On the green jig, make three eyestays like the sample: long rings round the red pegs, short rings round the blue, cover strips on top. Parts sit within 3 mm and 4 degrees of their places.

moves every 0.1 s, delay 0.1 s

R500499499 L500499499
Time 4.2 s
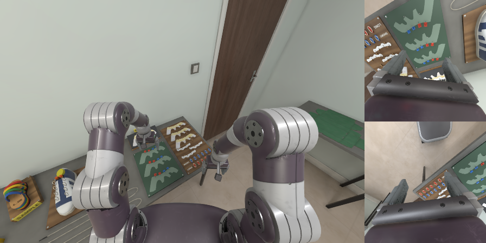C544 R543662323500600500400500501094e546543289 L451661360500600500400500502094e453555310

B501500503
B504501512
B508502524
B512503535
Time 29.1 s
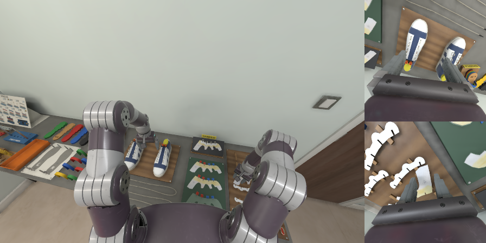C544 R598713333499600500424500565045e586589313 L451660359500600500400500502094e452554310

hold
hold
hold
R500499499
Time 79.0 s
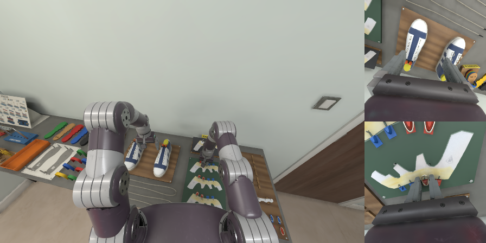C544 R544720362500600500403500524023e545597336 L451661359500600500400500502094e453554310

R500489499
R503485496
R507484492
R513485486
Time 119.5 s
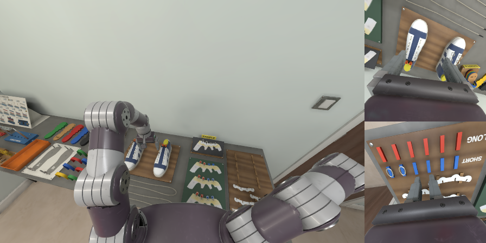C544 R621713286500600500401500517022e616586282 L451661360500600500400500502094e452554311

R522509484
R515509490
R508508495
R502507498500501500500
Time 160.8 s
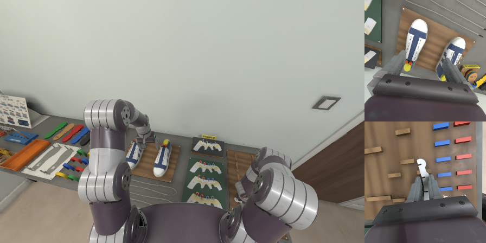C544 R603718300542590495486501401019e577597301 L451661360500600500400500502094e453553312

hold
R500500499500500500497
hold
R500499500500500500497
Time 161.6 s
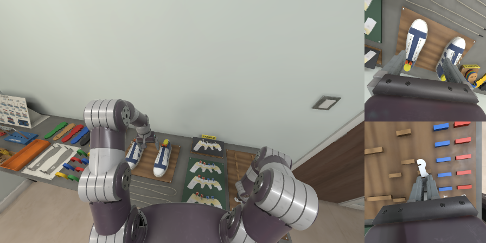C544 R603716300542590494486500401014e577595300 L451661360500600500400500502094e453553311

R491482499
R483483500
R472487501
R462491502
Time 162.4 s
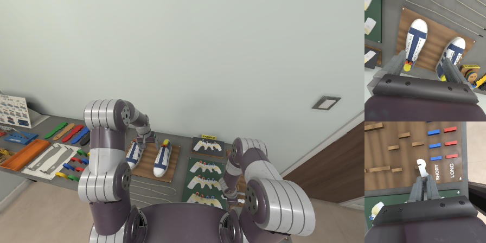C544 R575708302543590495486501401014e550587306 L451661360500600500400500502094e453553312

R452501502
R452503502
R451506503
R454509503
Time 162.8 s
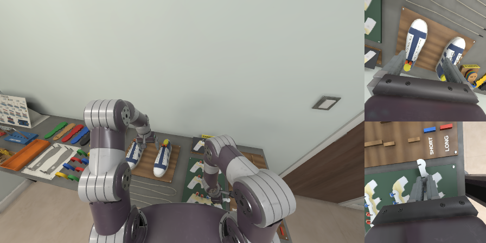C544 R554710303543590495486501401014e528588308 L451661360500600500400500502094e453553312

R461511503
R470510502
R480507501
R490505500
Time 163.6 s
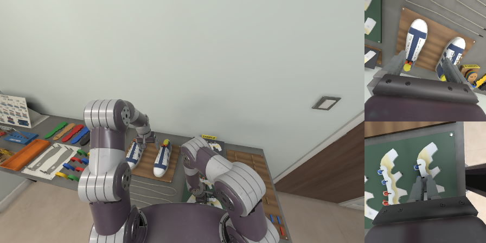C544 R539714304542591494486500401014e514593309 L451661360500600500400500502094e453553312

R501501499
R501502500
R500503500
R500505499
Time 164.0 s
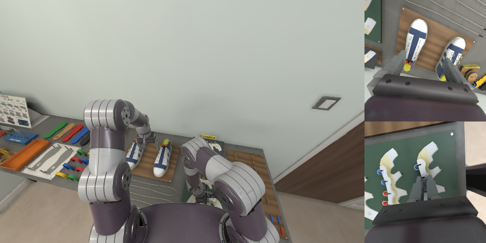C544 R539715304542591494486500401014e514594309 L451661360500600500400500502094e453553312

R500505499
R500504499
R501504499
R501503499
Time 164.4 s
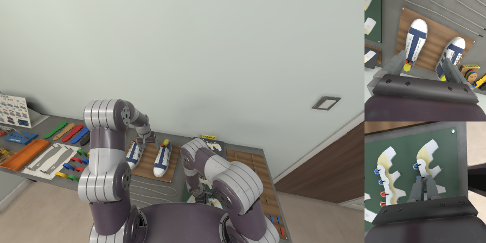C544 R539718304542591494486500401014e514596309 L451661359500600500400500502094e453553311

hold
hold
R500499499500500501509
hold
hold
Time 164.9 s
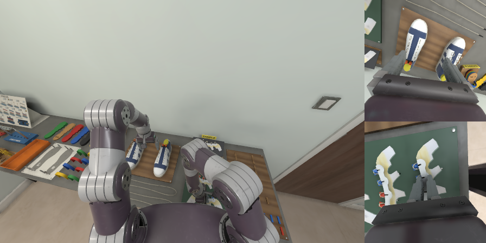C544 R539718304541591494486500401023e514596309 L451661359500600500400500502094e453553312

hold
R501499500
R501494500
R500486499
R500473499
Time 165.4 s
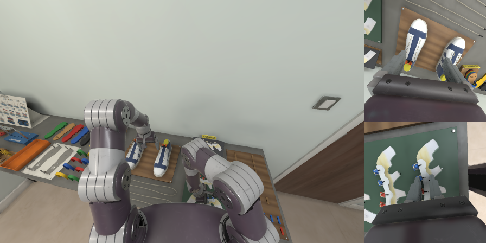C544 R539716304541591494486500401023e514593309 L451661359500600500400500502094e453553311

R501466499
R501476499
hold
R501499499
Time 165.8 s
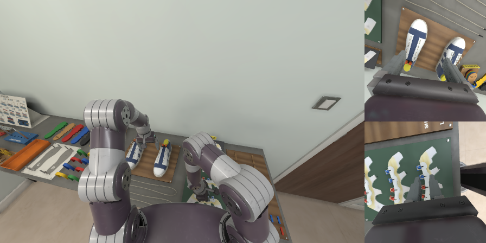C544 R539705305541591495486500401023e516583308 L451661360500600500400500502094e453553312

hold
R502496499500500499540
R508478501500500500540
R516460503500500500540
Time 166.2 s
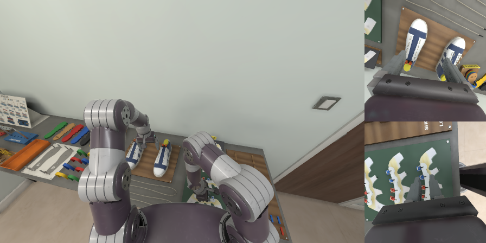C544 R540704304541591494486500401046e517580307 L451661359500600500400500502094e453553311

R528459506500500500532
R536468508
R531478507
R520486505
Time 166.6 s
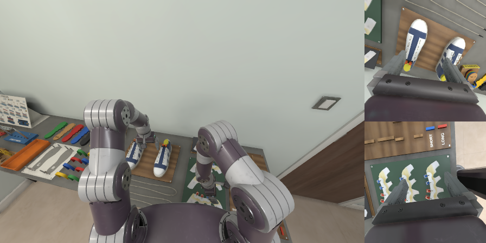C544 R552688308540591494486500401094e532566305 L451661360500600500400500502094e453553312

R509493502
hold
hold
R501499499
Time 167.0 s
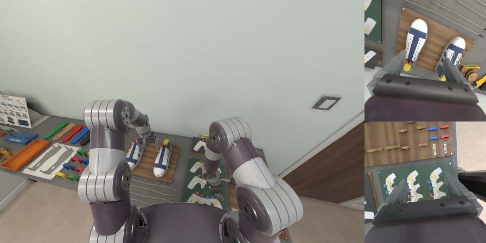C544 R555686309541591494486500401094e534564305 L451661360500600500400500502094e453553312

hold
hold
hold
hold
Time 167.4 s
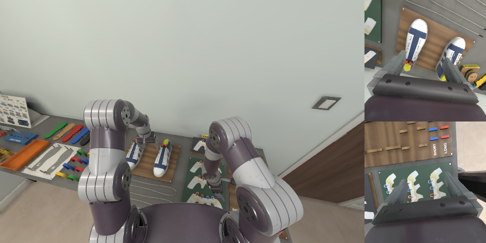C544 R556686309541591494486500401094e534564305 L451661360500600500400500502094e453553312

hold
hold
hold
hold
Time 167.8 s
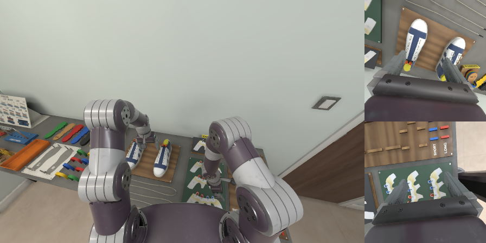C544 R556686309541591494486500401094e534564305 L451661360500600500400500502094e453553312

hold
hold
hold
hold
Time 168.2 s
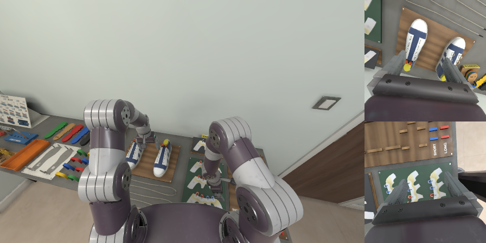C544 R556686309541591494486500401094e534564305 L451661360500600500400500502094e453553312

done
